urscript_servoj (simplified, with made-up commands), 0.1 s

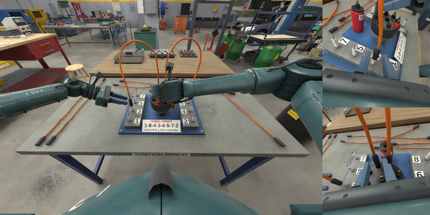R joints 97 22 -104 107 -150 65 91, 571 7 169, 84 23 -50, 26 -97 -1, 31. L joints 86 60 -99 89 -32 46 -77, 532 183 123, 21 -84 -50, -97 -25 1, 30. Torso joints 332. Base. Head 0 43. Camera 112 0 465, 73 0 -68, 0 -100 0
right: servoj([1.6931, 0.3893, -1.8142, 1.8622, -2.6098, 1.1316, 1.5909])
right: rq_move(184)
left: servoj([1.4975, 1.0386, -1.7223, 1.5531, -0.5540, 0.8007, -1.3426])
left: rq_move(186)
set_torso([0.332])
set_base([0.000, 0.000, 0.0000])
set_head([0.0006, 0.7498])

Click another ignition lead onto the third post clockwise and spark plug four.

right: servoj([1.7185, 0.4457, -1.7889, 2.0231, -2.5968, 1.2346, 1.6191])
right: rq_move(163)
left: servoj([1.5175, 1.0922, -1.7037, 1.5451, -0.5511, 0.8733, -1.3459])
left: rq_move(163)
set_base([0.000, 0.000, 0.0001])
set_head([-0.0010, 0.7495])
